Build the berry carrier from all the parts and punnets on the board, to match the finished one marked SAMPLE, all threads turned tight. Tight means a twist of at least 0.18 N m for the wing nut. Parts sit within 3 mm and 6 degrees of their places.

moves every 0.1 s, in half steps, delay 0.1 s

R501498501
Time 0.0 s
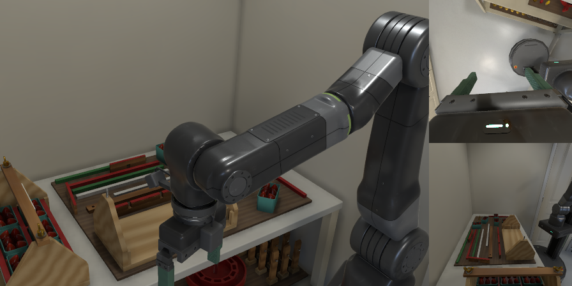C527 R498639395500600500560500580110e578548428

B501500496
B505502487
B510504475
B514505462
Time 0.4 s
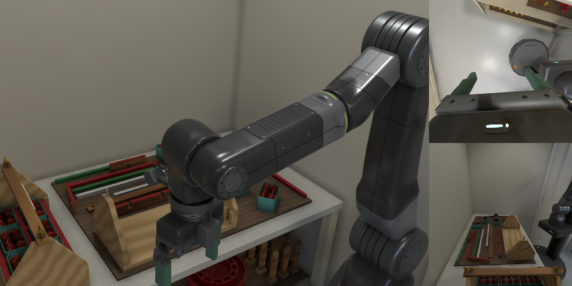C527 R496638399500600500562500578110e577548429

B518506451
R501500504 B521507442
B524508434
B526508429
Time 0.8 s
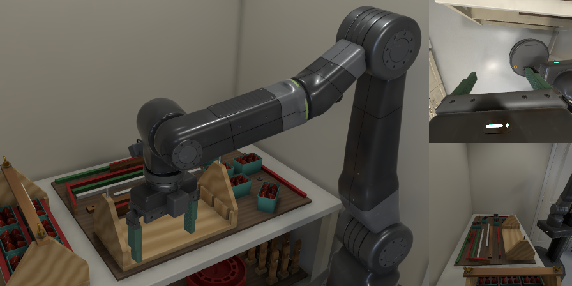C527 R483639421500600500574500568110e569548437

B527508426
B528508426
B527508428
B525508433
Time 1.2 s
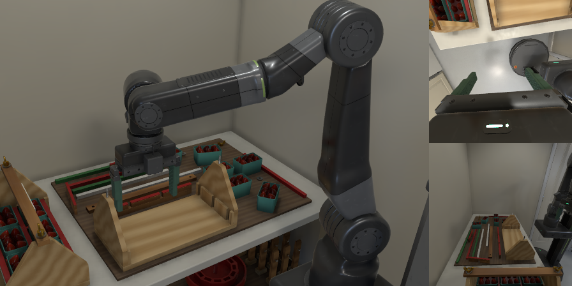C527 R472639455500600500587500549110e560547451

B522508439
B519507447
B516505457
B511503469
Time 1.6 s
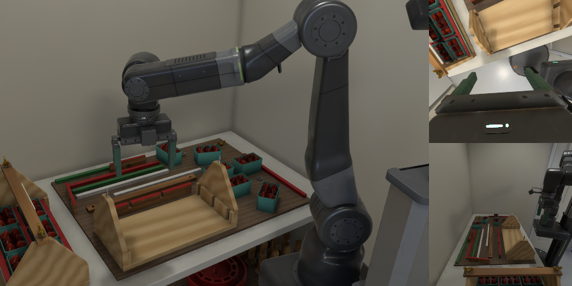C527 R468639483500600500594500533110e554547464

B506502482
hold
hold
hold
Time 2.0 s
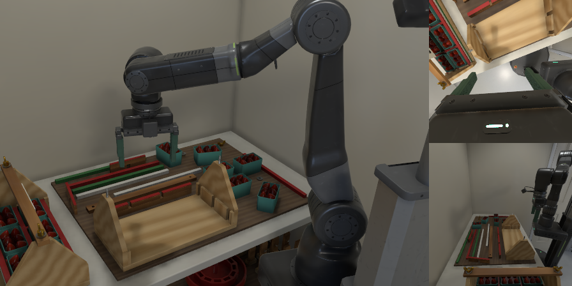C527 R469639490500600500596500528110e553547469

hold
hold
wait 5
R504498502
hold
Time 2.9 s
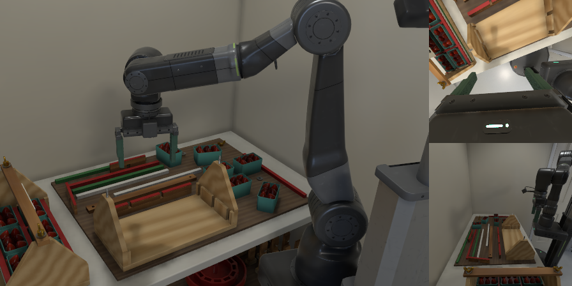C527 R469639490500600500596500529110e553548469

R504498502
hold
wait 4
R501512516500510500460
R497526535500520500460
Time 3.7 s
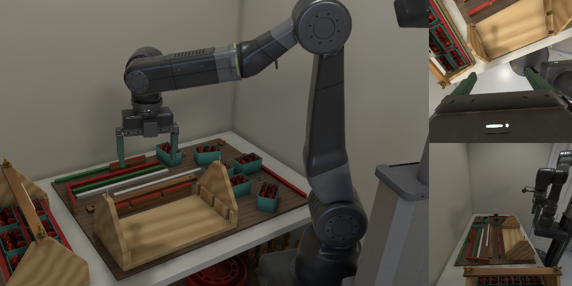C527 R469639490500600500596500529110e553547469

R495540551500528500460
R493546558500534500500
R493548561501536501460
R493548561501536501460
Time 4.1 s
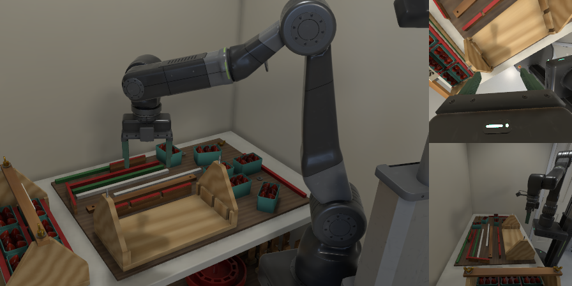C527 R467647500501600500600499508078e546549472

R494548559500536500467
R493550558500536500500
R493550558501536501500
R493550558501536501500
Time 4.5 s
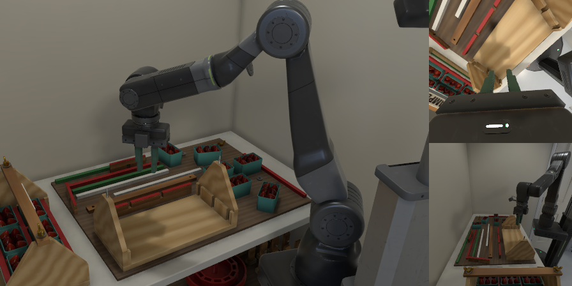C527 R465658513501600499598499480026e537553478

R493550558501536501500
R492550556501536501500
R493550555500534500500
R493552555500534500500
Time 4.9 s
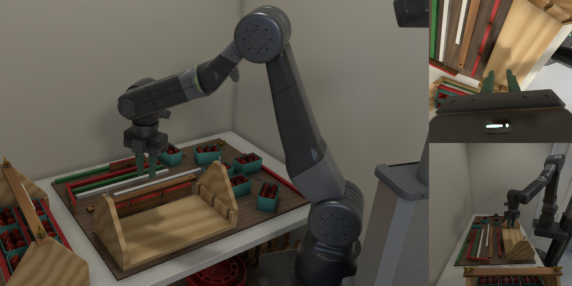C527 R463670526500600500589500454026e528559486

R493554555501536501500
R493554552501536501500
R495554548500536500500
R496554544500534500500
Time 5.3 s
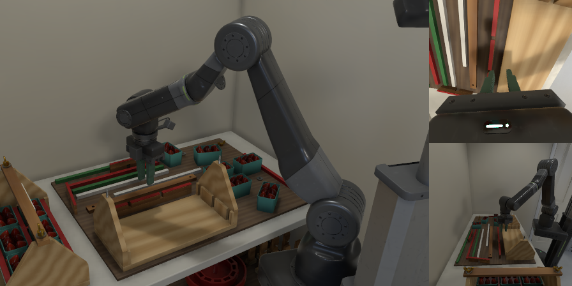C527 R461682538500600500573500432026e519566494

R497546530501526501500
R499534517501518501500
R501516507
hold
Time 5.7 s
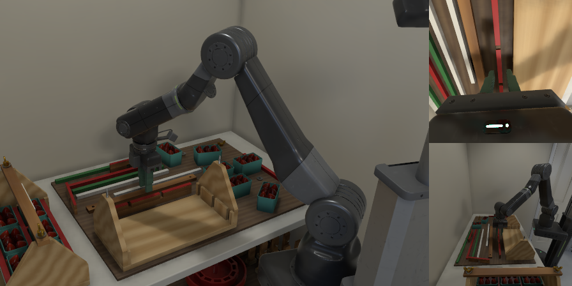C527 R460693546500600499557499418026e514573501

hold
R503498497500502500500
hold
hold
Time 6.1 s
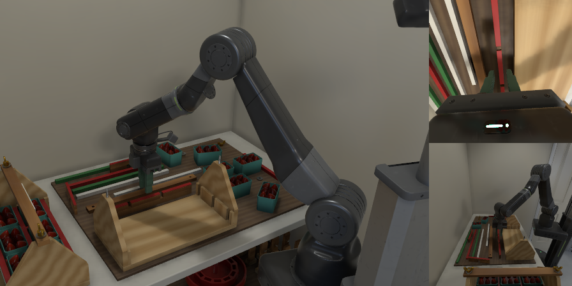C527 R460693546500600500556500417026e513573501

hold
hold
hold
R502498496
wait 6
R500518500503498500500
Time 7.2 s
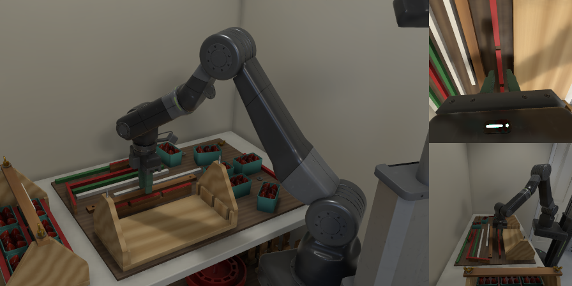C527 R460693545500600499556500417026e513573501

R500538500
R501540499
R501532499
R501528499
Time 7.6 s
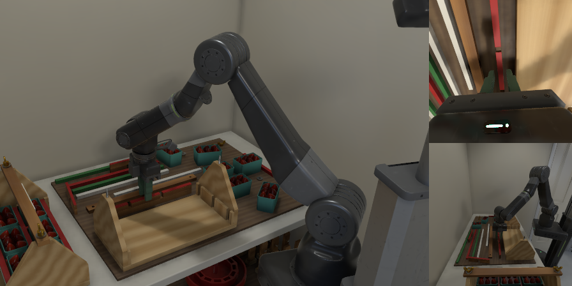C527 R460700546500600501557500418026e510576502

R501524499
R503514500
hold
hold
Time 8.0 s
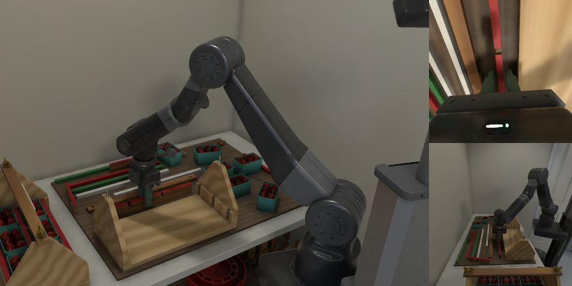C527 R460705546500600501557501418026e508579503

R503498497500500500480
hold
R501498499
hold
hold
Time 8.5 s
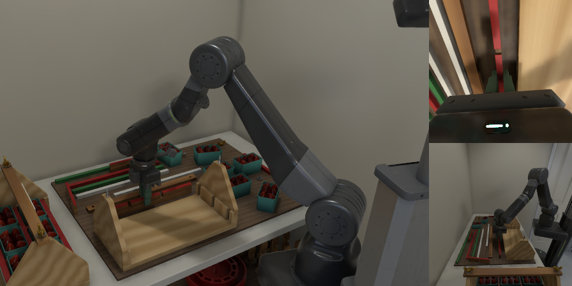C527 R460705546500600501557500418012e508579503

hold
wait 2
R501472499
R503446497
R506424495497504500500
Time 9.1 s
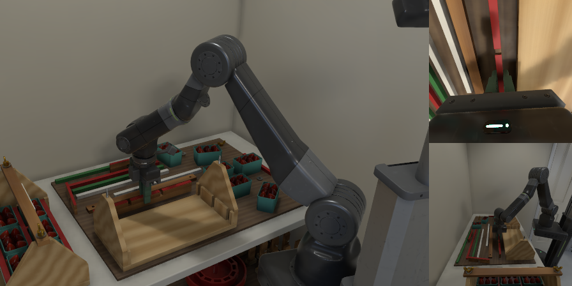C527 R460701546500600501557501418012e509578503

R509412489493508498500
R515400481490510495500
R520396474489510494500
R526396466490510495500
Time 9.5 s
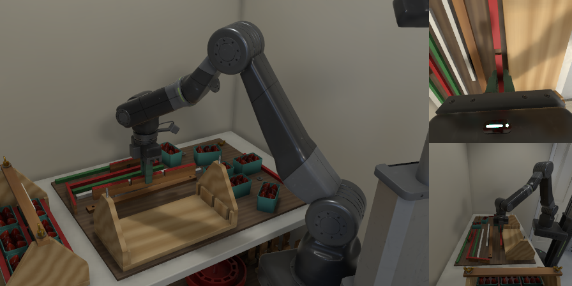C527 R462681543502600495551495414012e517569498

R530398462490512495500
R535400455489512494500
R537408448489510494500
R541426441490510495500
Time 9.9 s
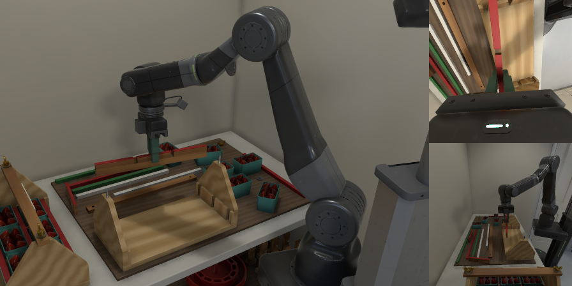C527 R469660534505599488544487411012e529559492

R546450437490510495500
R540490442492508494500
R529528452493506495500
R520546468493506495500
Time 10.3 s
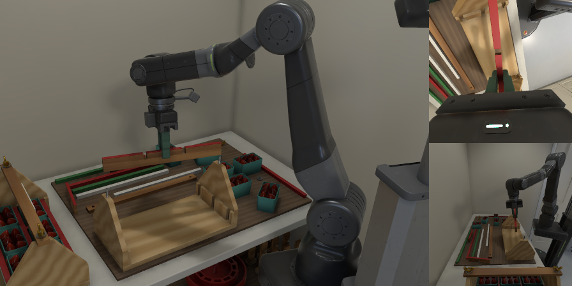C527 R477653521507598481537480409012e540553485

R512544481
R506526492499502499500
R503506497
hold
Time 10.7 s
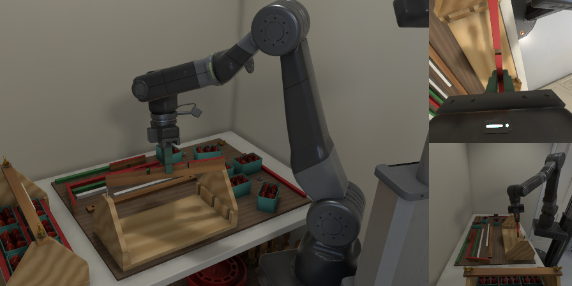C527 R479661518509597478534477409012e538554485

hold
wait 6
R503526500499498501500
R503554500499492501500
R503568500499484501500
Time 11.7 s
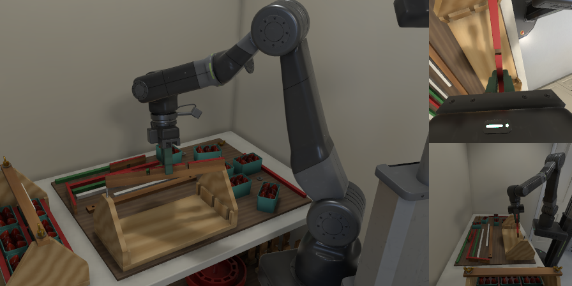C527 R479663517509597478535477409012e537554486

R501570499500476500500
R501572499500472500500
R503572500500474500500
R503564500500486500500
